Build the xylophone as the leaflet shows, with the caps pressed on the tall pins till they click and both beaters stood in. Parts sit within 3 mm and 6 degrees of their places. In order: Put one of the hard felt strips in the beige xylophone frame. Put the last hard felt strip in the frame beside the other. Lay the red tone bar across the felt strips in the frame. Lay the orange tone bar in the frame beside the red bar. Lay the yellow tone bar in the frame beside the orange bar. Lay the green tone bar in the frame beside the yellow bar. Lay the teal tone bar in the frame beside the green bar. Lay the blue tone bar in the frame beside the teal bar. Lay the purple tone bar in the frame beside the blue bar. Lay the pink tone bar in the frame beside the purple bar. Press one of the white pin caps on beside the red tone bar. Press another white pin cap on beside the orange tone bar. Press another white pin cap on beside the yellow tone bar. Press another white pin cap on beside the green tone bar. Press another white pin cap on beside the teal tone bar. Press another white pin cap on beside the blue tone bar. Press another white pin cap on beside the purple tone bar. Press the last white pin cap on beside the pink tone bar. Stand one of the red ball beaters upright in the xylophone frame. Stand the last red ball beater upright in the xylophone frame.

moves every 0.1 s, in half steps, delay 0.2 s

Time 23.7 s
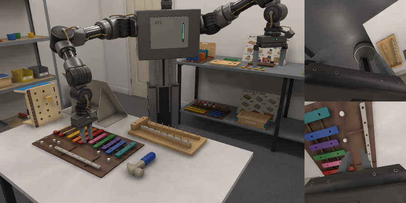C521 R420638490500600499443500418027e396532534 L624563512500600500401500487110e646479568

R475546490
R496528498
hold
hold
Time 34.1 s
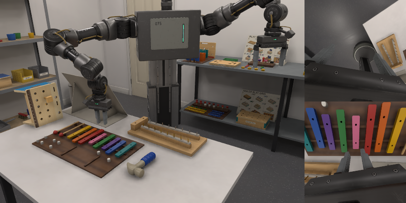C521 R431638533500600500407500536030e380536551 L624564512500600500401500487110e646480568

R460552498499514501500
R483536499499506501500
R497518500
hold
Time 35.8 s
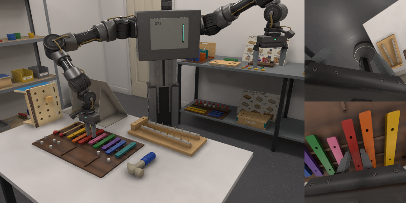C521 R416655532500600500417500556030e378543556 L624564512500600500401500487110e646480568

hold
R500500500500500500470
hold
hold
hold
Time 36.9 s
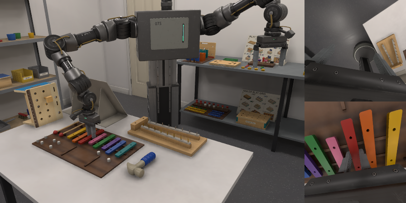C521 R416656532500600500417500556023e378543556 L624564512500600500401500487110e646480568

R563418490
R590436484
R612460478
R620482476501502501500e581504401
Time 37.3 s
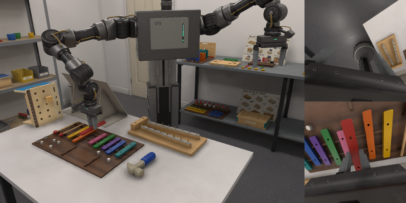C521 R421642532500600499418500557023e377537555 L623563512500600500401500487110e646480568

R623496476e595508399
R626500479e605510404
R623498479e605512417
R623498479e611512426
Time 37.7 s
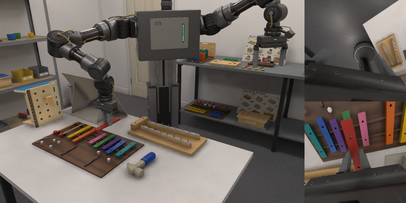C521 R443637527499600500418500557023e391537538 L624564512500600500401500487110e646480568

R623500479499502499500e611512436
R623500479e618510443
R623500479
R622498477
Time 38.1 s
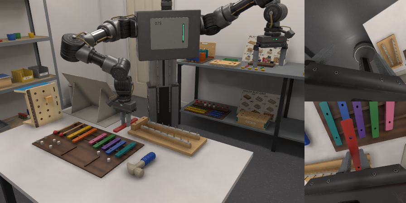C521 R463637524499600500418500557023e412540524 L624563512500600500401500487110e646479568

R623500479
R622500480500502500500
R623500479
R623498479e621498489
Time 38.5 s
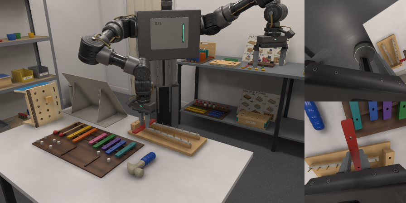C521 R486637520500600500419500558023e435542516 L624564512500600500401500487110e646479568

R623498476
R622500477
R622500477
R619502480499502499500
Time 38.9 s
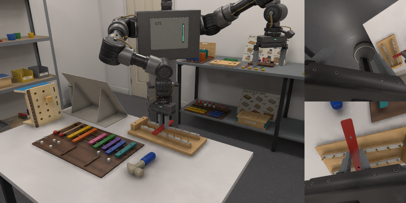C521 R512637515499600500419500559023e458542513 L624564512500600500401500487110e646480568

R612506481
R597512483
R564520488
R536522492
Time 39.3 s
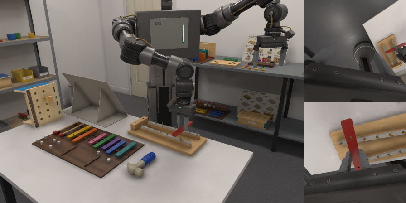C521 R535637511500600500420500559023e480544517 L624563512500600500401500487110e646480568

R511518498
hold
hold
hold
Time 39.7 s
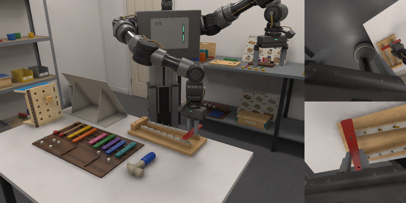C521 R544641510500600500420500560023e490546521 L624564512500600500401500487110e646480568

hold
R501500499
R501504499
R501510499
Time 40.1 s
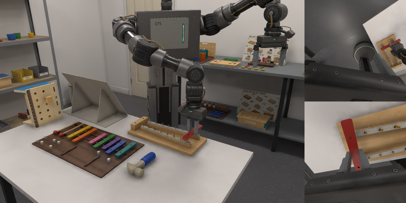C521 R544641510500600499420500559023e490546521 L624563512500600500401500487110e646480568

R500512500
R500512500
R499512501
R499512501
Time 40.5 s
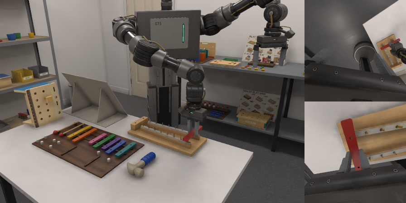C521 R544643510500600500420500559023e491547521 L624564512500600500401500487110e646480568

R499512501
R500512500
R500514500
R500512500
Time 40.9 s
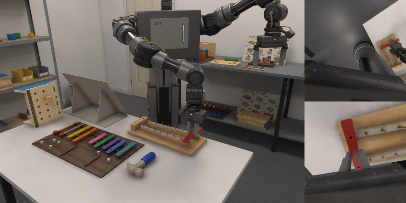C521 R544645510500600499420500560023e491549522 L624564512500600500401500487110e646480568

R500512500
R500510500
hold
hold
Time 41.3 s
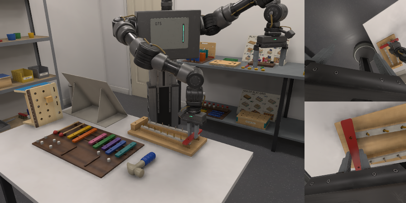C521 R544648510500600499420500559023e492550523 L624564512500600500401500487110e646480568

hold
R500500500500500500510
R500500500500500500507
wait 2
R499490501
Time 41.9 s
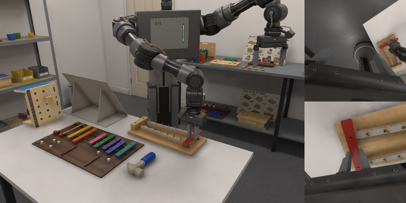C521 R544648509500600500420500560028e492551523 L624564512500600500401500487110e646480568

R499470501
R481452503500500500506
R447444510e438456467
R410454516e403462460
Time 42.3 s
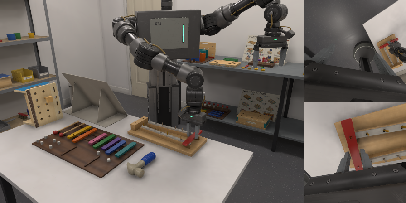C521 R544646510500600499420500559030e491550522 L624564512500600500401500487110e646480568

R384470520e380476465
R374488524503498500500
R370496525
R371500526501498501500
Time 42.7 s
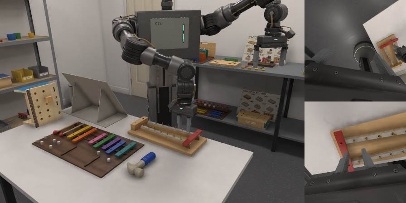C521 R531638512500600499420501559036e476543516 L624564512500600500401500487110e646480568

R371500526
R372500528500498500500
R371502526e374494515
R371502526501498501500e377488521
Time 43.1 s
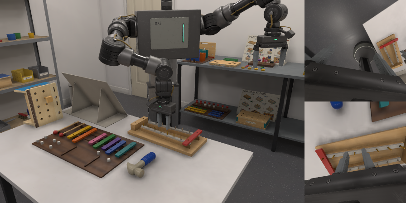C521 R507637517500600499419500558036e452543514 L624564512500600500401500487110e646479568

R370500525501498501500
R371500526
R374500527500498500500
R371500526
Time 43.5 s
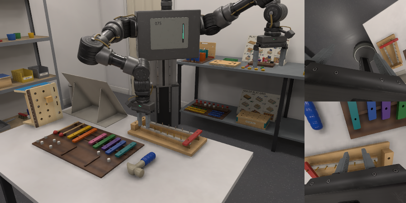C521 R485637521500600499418500558036e428541518 L624563512500600500401500487110e646479568

R372500525500498500500
R372500525e384482577
R372500525501498501500e387478584
R372498525e395480593
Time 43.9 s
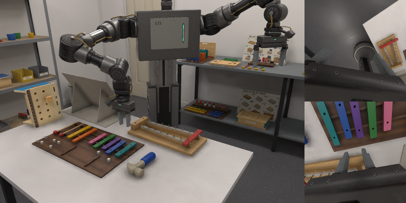C521 R458637526500600499418500557036e404540529 L624564512500600500401500487110e646480568

R372500525500498500500e402482603
R371504526
R371508526500498500500
R380520524
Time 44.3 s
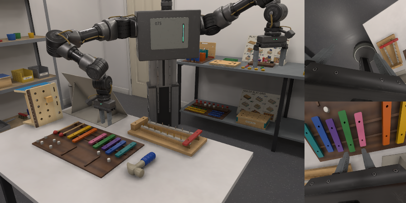C521 R437637530500600500417500556036e384536546 L624563512500600500401500487110e646480568

R395542521
R424554514
R457554509
R483538502
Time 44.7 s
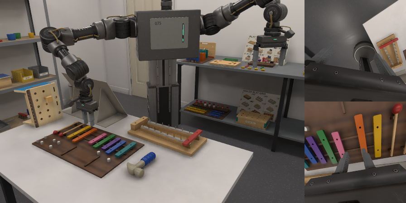C521 R412641535500600500416500555036e372535564 L623563512500600500401500487110e646479568

hold
hold
hold
hold
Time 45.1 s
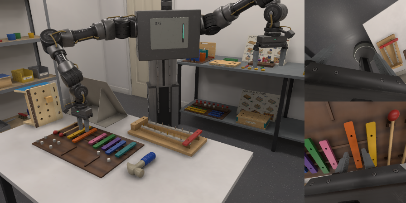C521 R406649536500600500416500555036e371538566 L624563512500600500401500487110e646479568

hold
R500508500
R503518500
R501530501
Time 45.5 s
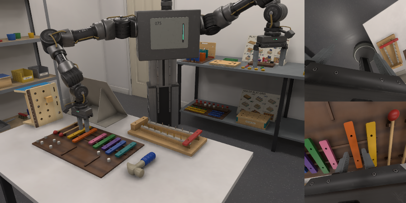C521 R406649536500600500416500555036e371537566 L624563512500600500401500487110e646479568

R500534500
R500532500
R501522499
R500512500
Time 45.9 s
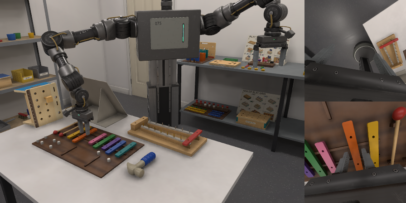C521 R406654536500600500416500555036e372540564 L624563512500600500401500487110e646479568

hold
hold
R500498500500500500464
hold
hold
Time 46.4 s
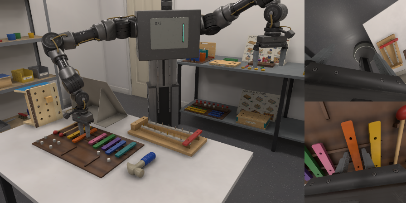C521 R406657536500600500416500555036e373541563 L624563512500600500401500487110e646479568

hold
hold
hold
R500482500e496484501
R503460500
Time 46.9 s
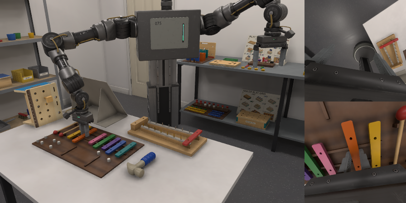C521 R406657536500600500416500555023e373541563 L624563512500600500401500487110e646479568

R516430497
R534414496
R564416491
R593434487
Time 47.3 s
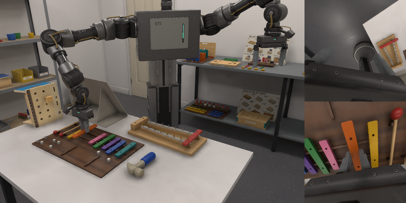C521 R408648536500600500416500555023e372538564 L623563512500600500401500487110e646480568

R612462481501502501500
R622482477e570508395
R626496479e580512391
R626500479501502499500e594514395
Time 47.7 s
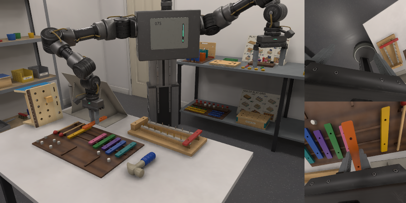C521 R425637533499600499417500556023e376535557 L624563512500600500401500487110e646480568

R627500481e602518401
R623500482e607514410
R626500482e614516417
R624498480499502499500e618512428
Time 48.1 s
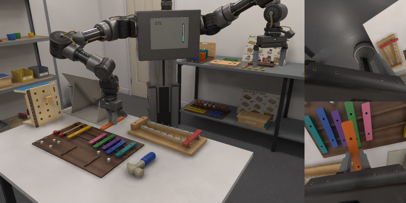C521 R445637530500600500417500556023e393538537 L624564512500600500401500487110e646479568

R624500480e620510436
R622500480
R624500480500502500500
R626500479
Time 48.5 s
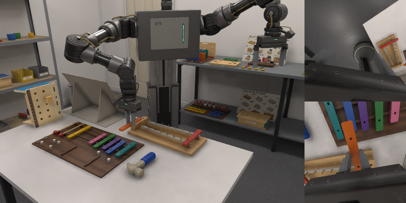C521 R472637526500600500418500557023e415540523 L624564512500600500401500487110e646480568

R624498480
R624498480
R626498482499502499500
R624500480
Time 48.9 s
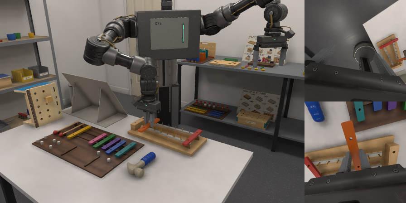C521 R492637522500600500418500558023e438542515 L624564512500600500401500487110e646480568

R623500479e622502502
R622502480500502500500e620500508
R614506481e612502515
R599512485e598510520
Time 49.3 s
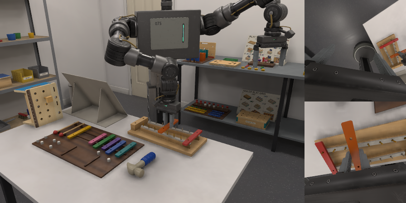C521 R519637518500600500419500559023e461544514 L624563512500600500401500487110e646480568

R567520488e570514518
R536524495e540512512
R511518498e514512506
Re504506502
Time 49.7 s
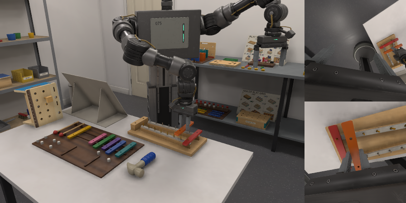C521 R536640516500600500420499559023e480545517 L624564512500600500401500487110e646479568

hold
hold
hold
R500502500
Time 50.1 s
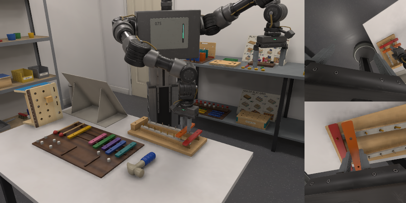C521 R536641516500600500420500559023e482546518 L624564512500600500401500487110e646480568

R499506501
R499510501
R500510500
R500510500
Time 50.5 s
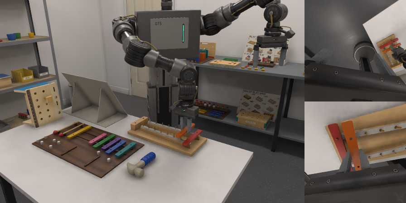C521 R536642516500600500420500559023e482546518 L624563512500600500401500487110e646480568

R500512500
R499514501
R499512499
R499512499
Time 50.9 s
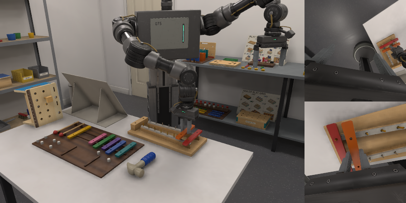C521 R536644516500600500420500559023e482548518 L624564512500600500401500487110e646480568

R500512500
R500514503
R500512500
R499510499
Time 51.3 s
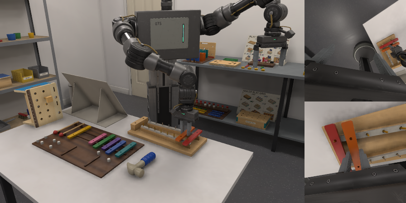C521 R536647516500600500420500559023e482549519 L624564512500600500401500487110e646480568

hold
hold
hold
R500500500500500500510
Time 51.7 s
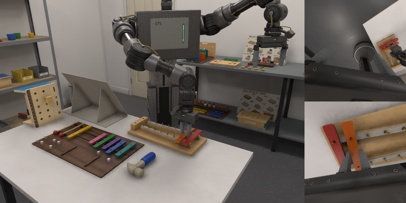C521 R536648515500600500420500559023e483551519 L624564512500600500401500487110e646480568

R500500500500500500507
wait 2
R500490503
R500472503
R484454503500500500506
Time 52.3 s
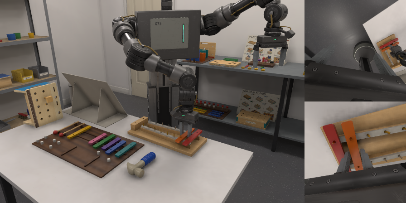C521 R536648515500600500420500559030e483551519 L624564512500600500401500487110e646480568

R454446509
R421452517
R397468522
R384486526e390488485
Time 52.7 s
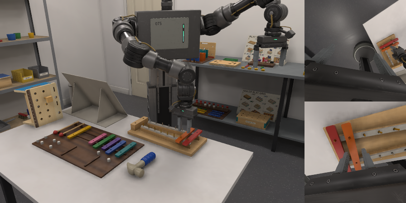C521 R533641516500600500419500559036e478547517 L624564512500600500401500487110e646480568

R378496525e387488491
R379500527500498500500e387494499
R378500528e385496506
R378500528
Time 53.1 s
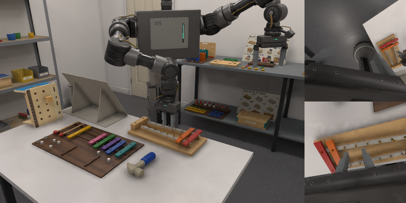C521 R513637520500600499420501559036e458543514 L623563512500600500401500487110e646479568

R378500525
R379502527
R379500527501498501500
R379500527
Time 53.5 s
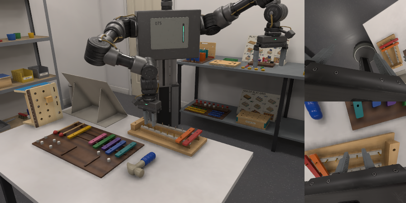C521 R493637525500600499419501559036e436543516 L624564512500600500401500487110e646479568

R379500527
R379500527e383486561
R379500527e381482571
R381500526e385482581
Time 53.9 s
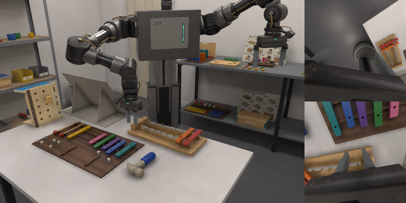C521 R467637530500600500418500558036e413542524 L624564512500600500401500487110e646479568

R379500527500498500500e388484594
R378500528e393482603
R379500527
R379500527
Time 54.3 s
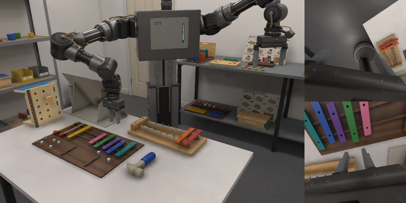C521 R445637535500600500418500558036e391539539 L624564512500600500401500487110e646480568

R379500527
R381502526
R381508526500498500500
R388524525
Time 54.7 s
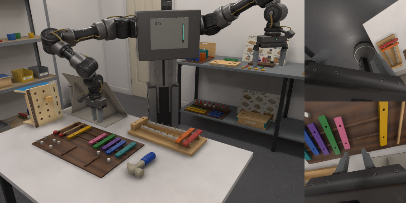C521 R422637540500600500418500557036e374535560 L624563512500600500401500487110e646480568

R404544521
R433554514
R464552508
R486536502
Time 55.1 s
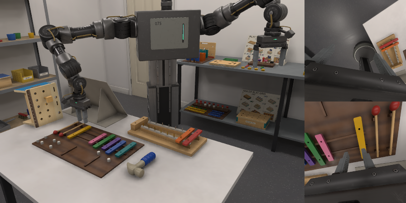C521 R401641545500600500417500556036e366533577 L624563512500600500401500487110e646480568

R499518501
hold
hold
hold
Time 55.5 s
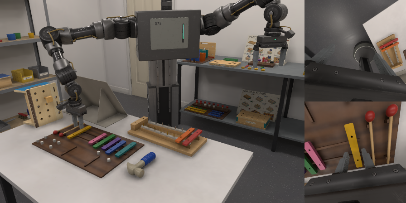C521 R396649546500600500417500556036e366535577 L624564512500600500401500487110e646480568

R500508500
R501516499
R500528500
R500534500
